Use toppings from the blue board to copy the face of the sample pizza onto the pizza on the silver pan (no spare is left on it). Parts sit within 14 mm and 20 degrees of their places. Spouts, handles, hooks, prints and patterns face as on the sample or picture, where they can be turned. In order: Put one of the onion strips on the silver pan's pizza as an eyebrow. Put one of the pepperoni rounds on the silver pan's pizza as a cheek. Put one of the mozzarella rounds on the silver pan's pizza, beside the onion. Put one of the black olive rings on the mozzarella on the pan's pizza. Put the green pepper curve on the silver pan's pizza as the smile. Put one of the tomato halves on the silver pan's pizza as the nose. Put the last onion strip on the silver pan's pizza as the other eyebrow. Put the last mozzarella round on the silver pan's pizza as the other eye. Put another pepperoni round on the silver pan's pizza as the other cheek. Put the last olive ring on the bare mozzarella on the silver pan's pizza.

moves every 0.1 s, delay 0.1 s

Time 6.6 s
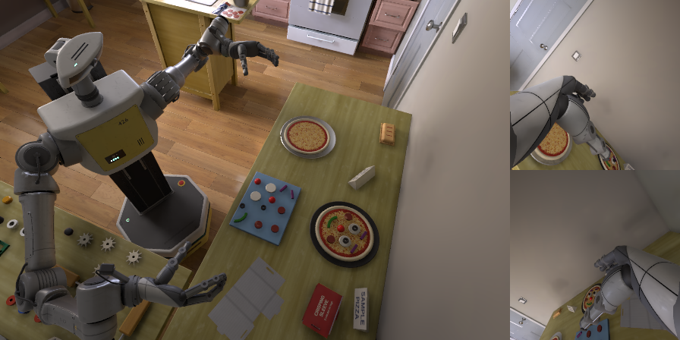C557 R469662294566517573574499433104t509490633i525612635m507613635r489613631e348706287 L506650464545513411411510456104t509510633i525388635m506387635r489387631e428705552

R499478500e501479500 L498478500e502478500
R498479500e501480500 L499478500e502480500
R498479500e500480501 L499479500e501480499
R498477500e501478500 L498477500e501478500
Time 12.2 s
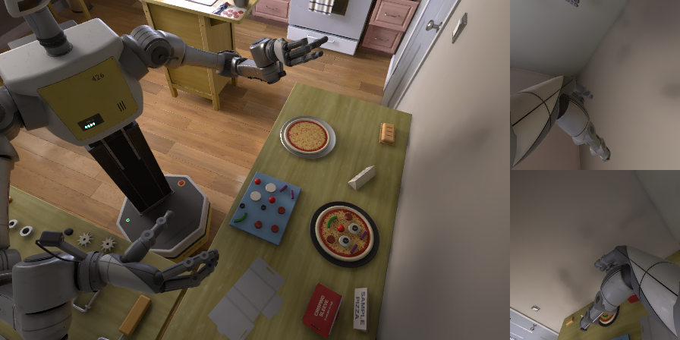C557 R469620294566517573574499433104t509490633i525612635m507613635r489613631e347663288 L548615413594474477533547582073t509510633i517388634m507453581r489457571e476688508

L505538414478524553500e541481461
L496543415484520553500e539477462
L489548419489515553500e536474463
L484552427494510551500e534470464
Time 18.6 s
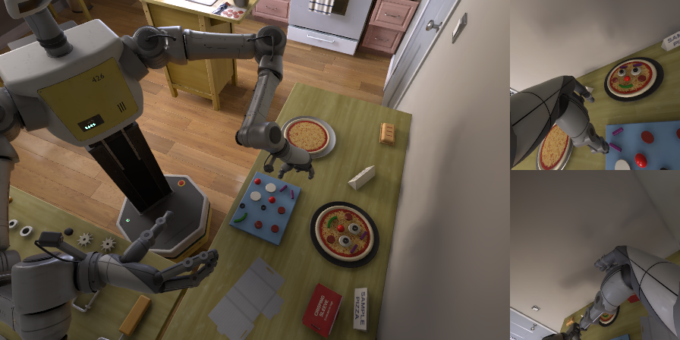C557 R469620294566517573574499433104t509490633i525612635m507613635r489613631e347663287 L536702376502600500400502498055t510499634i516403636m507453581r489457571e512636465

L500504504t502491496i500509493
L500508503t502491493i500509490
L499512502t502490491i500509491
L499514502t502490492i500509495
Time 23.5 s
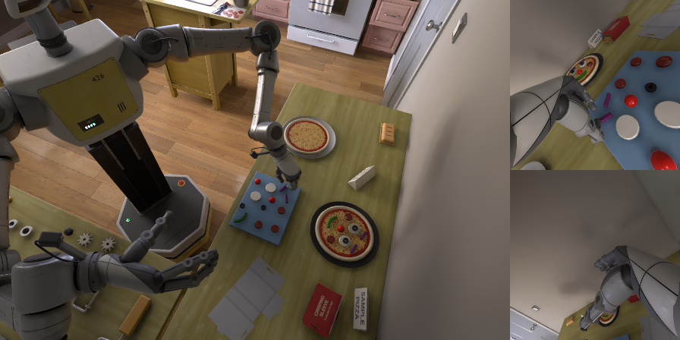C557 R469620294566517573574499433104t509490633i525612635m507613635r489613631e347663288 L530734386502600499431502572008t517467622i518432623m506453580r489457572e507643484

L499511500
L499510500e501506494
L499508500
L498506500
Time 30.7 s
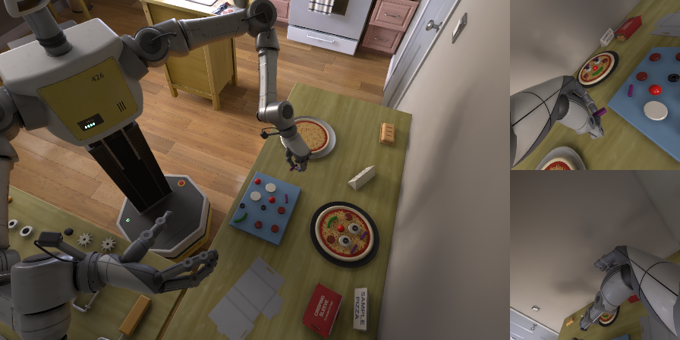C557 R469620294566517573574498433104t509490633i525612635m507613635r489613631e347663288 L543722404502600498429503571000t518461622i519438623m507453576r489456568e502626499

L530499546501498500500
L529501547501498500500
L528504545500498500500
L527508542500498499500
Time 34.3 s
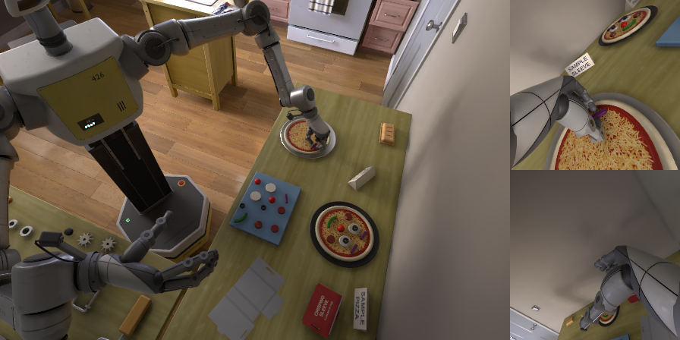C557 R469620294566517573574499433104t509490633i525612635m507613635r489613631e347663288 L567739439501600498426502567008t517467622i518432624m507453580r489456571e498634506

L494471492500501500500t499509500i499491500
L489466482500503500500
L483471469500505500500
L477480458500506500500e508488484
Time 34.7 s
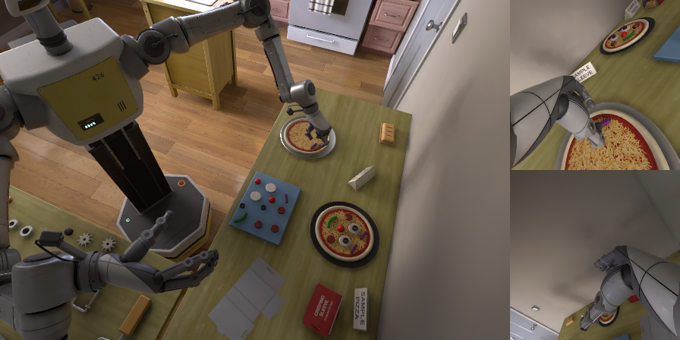C557 R469620294566517573574498433104t509490633i525612635m507613635r489613631e347663288 L564727434502600498428502569021t515475622i517423624m507453580r489456571e498624505

L475488452500507500500
L475492450500507500500
L474495450500506500500
L474496449500506500500
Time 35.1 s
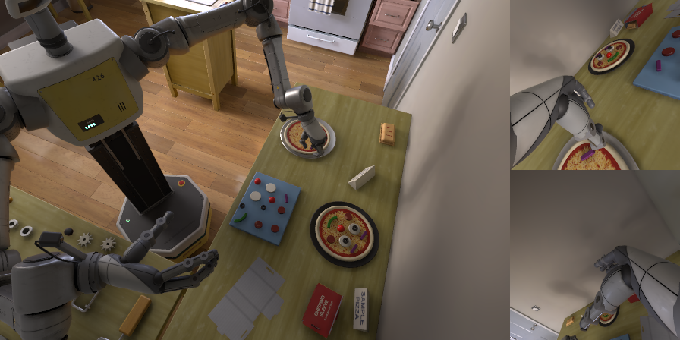C557 R469620294566517573574499433104t509490633i525612635m507613635r489613631e347663288 L554722413502600498435502576022t515476622i517422624m507453580r489456571e502624498

L474497449500506500500
L474499450500507500500
L474499450500507500500
L474498449500506500500e512511464
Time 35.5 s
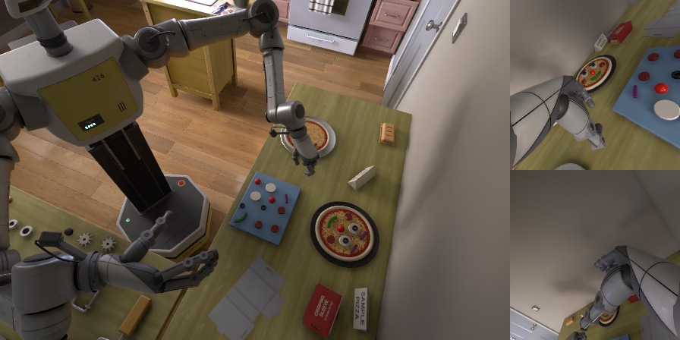C557 R469620294566517573574499433104t509490633i525612635m507613635r489613631e347663288 L543722392501600498443502582022t515476622i517422624m507453580r489456571e507629486

L474499450500506500500e512511462
L474500450500506500500e510512460
L475501450499506500500e508511459
L475502450499507499500
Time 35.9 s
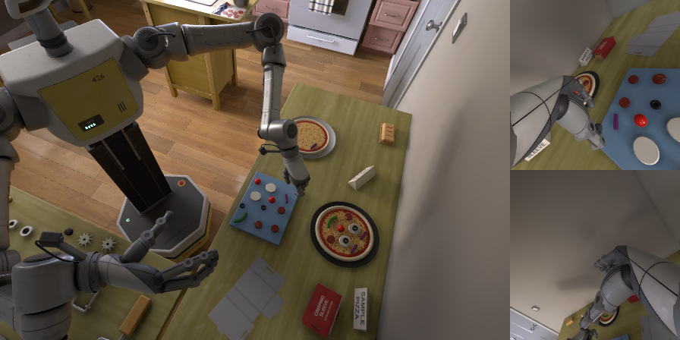C557 R469620294566517573574499433104t509490633i525612635m507613635r489613631e347663288 L532722370501600499450502587022t515476622i517422624m507453580r489456571e511633470

L475505452500506499500
L476508454500506500500
L480511461499505500500
L484513470499504500500
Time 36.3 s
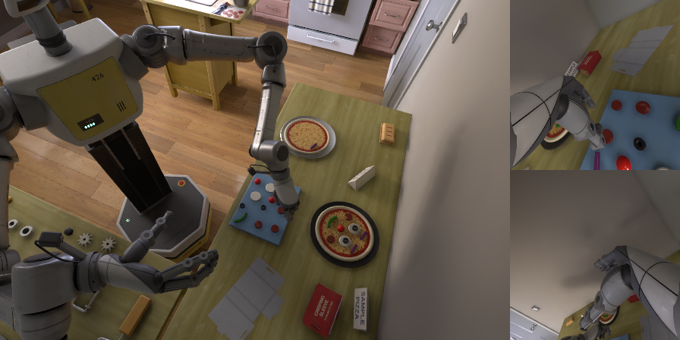C557 R469620294566517573574499433104t509490633i525612635m507613635r489613631e347663288 L522725349501600499458502591022t515476622i517422624m507453580r489456571e512639453

L489514482499503500500
L494513491499503499500
L497508497
L498502500500500500500
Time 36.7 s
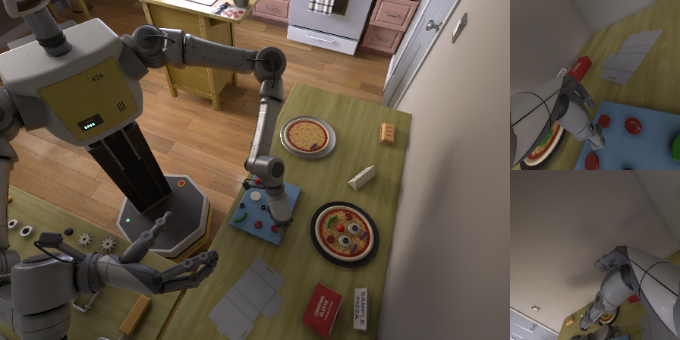C557 R469620294566517573574499433104t509490633i525612635m507613635r489613631e347663288 L519732342501600498463502593022t515476622i517422624m507453580r489456571e511645448

L499499501
hold
L499500501
L499503501
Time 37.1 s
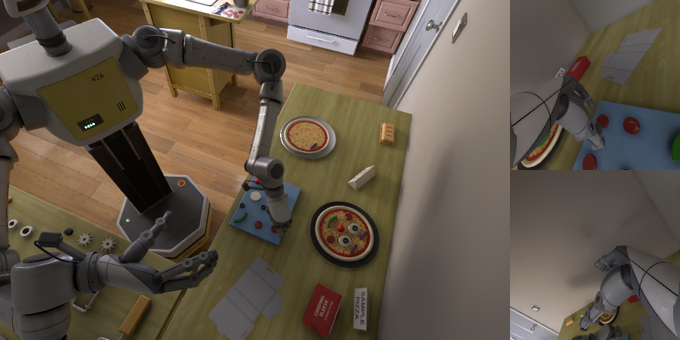C557 R469620294566517573574499433104t509490633i525612635m507613635r489613631e347663288 L519732342501600498462502593022t515476622i517422624m507453580r489456571e511645448

L499507502
L500510502
L499512502
L499511501e499506493
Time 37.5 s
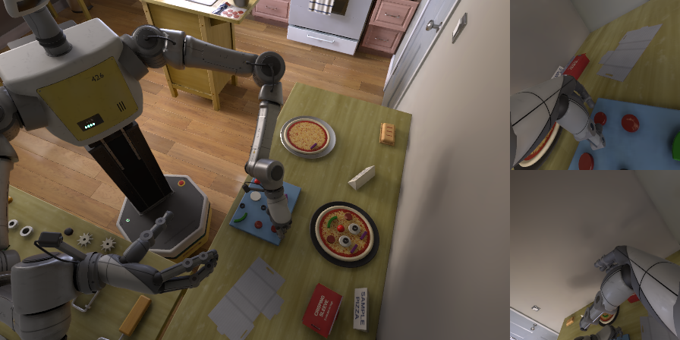C557 R469620294566517573574499433104t509490633i525612635m507613635r489613631e347663288 L519736343501600498462502593022t515476622i517422624m507453580r489456571e510648448

L499508500e499505494
L499505500
L499504501
hold
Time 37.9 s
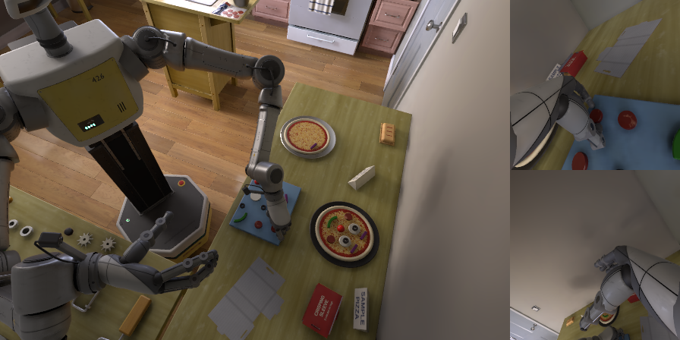C557 R469620294566517573574499433104t509490633i525612635m507613635r489613631e347663287 L519739342501600498462502593022t515476622i517422624m507453580r489456571e510650447

hold
Lt500498500i500502500
Lt501495500i501505500
hold
L498501501t501496500i501505500
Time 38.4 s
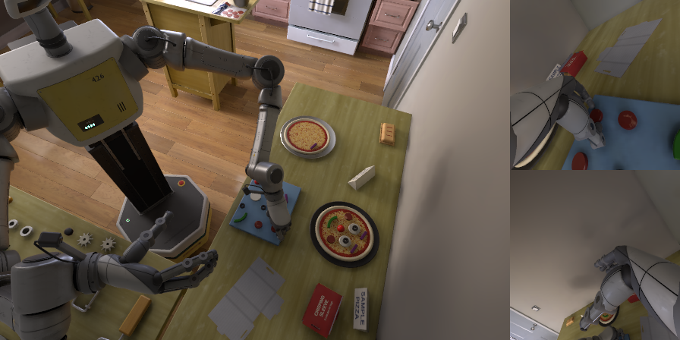C557 R469620294566517573574499433104t509490633i525612635m507613635r489613631e347663288 L519739342501600498462502593017t516472622i518426623m507453580r489456571e510650447

Lt500499500i500502500
Lt500496500i500504499m500500498r500500498
Lt501493499i501507498m500500496r500500497
Lt500493499i501507498r500500497
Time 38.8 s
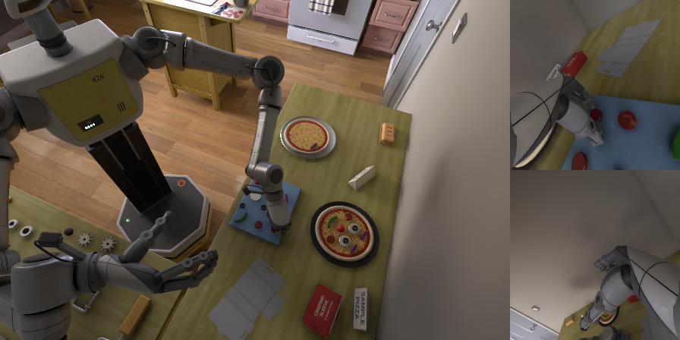C557 R469620294566517573574499433104t509490633i525612635m507613635r489613631e347663287 L519739342501600498462502593012t516469622i518429623m507453578r489456570e510650447

Lt500493499i501507498m500500497r500500497
Lt500496499i500504499m500500497r500500497
Lt500497500i500503500m500500497r500500497
Li500502500m500500497r500500497
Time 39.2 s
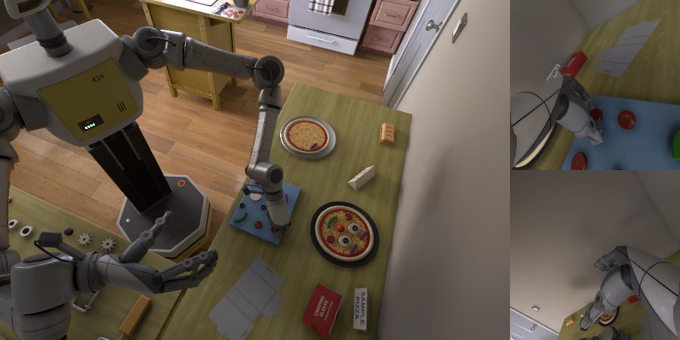C557 R469620294566517573574499433104t509490633i525612635m507613635r489613631e347663288 L519739342501600498462502593011t517469622i518430623m507453574r489456566e510650447

Lt500499500i500500501m500499498r500499498
Lt499500500m500500501r500499500
L499499501m500500503r500500503
L499498501m500500504
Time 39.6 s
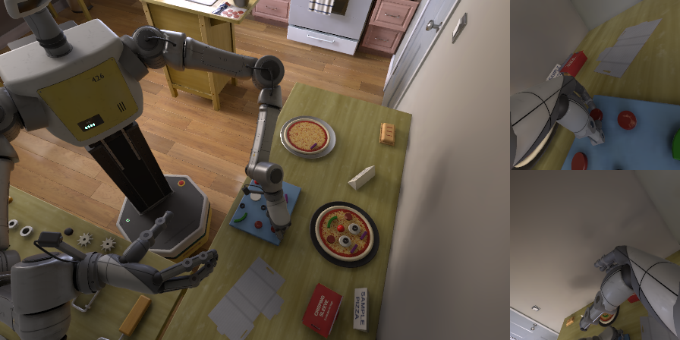C557 R469620294566517573574498433104t509490633i525612635m507613635r489613631e347663288 L519739342501600498462502593013t516470622i518429624m507453574r489456565e510650447

L499497501m500500503r500501503
L499495501m500500502r500500502
L499493501i500500499m500500502r500500502
L499491500t500499500i500501499
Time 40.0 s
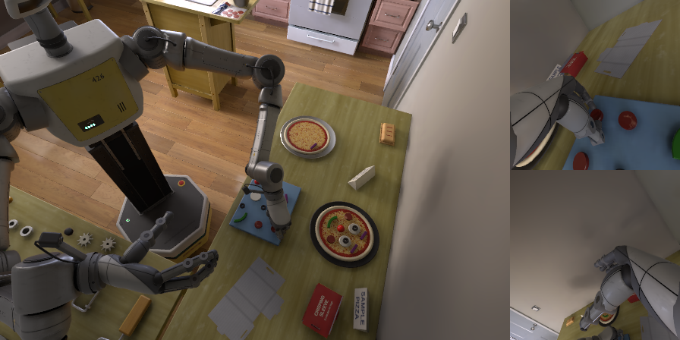C557 R469620294566517573574499433104t509490633i525612635m507613635r489613631e347663287 L519738343501600498462502593013t516470622i518429624m507453577r489456568e510649448

L499489500
L499489501
L499489501t500498500
L499490501
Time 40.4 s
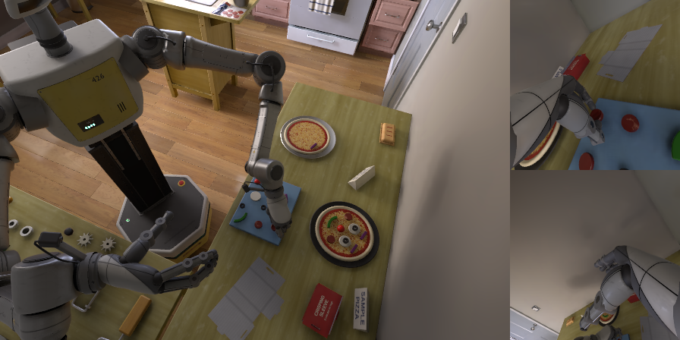C557 R469620294566517573574499433104t509490633i525612635m507613635r489613631e347663287 L519733342501600498462502593012t516470622i518429623m507453578r489456569e511646448

L499493500
hold
hold
hold
L500492504500499500500t500500499i500501500
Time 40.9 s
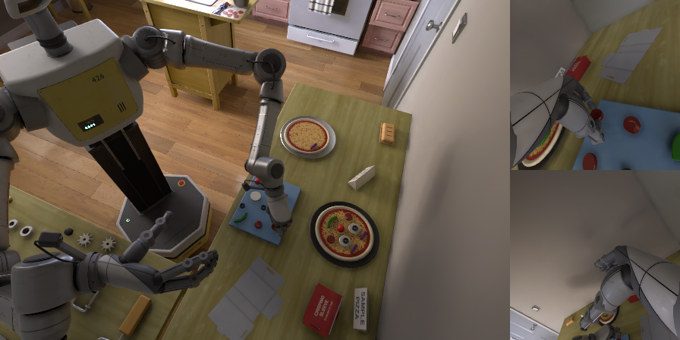C557 R469620294566517573574499433104t509490633i525612635m507613635r489613631e347663287 L519732342501600498462502593012t516469622i518429623m507453578r489456569e511645448

L501485509500498500500
L504481521500497500500
L507480534500496500500m500500501r500500501e502482528
L510484545500495500500i500502500e500482537
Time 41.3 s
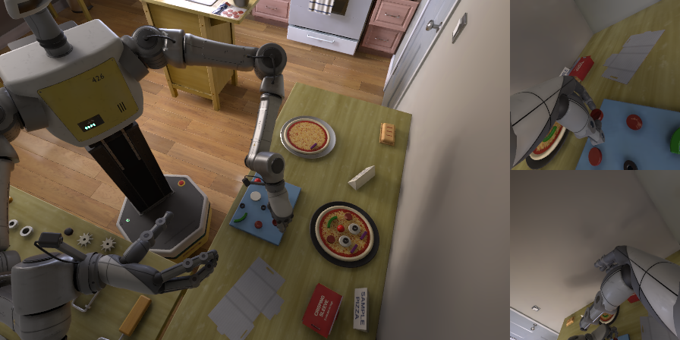C557 R469620294566517573574499433104t509490633i525612635m507613635r489613631e347663287 L520726348501600498459502591012t516469622i518429623m507453578r489456569e512639457

L512489551500494500500m500500499r500500499e498486540
L513493553500494500500t500499500m500500499r500500499e495488542
L513495553501494501500e493487540
L512496553501494501500e492486539
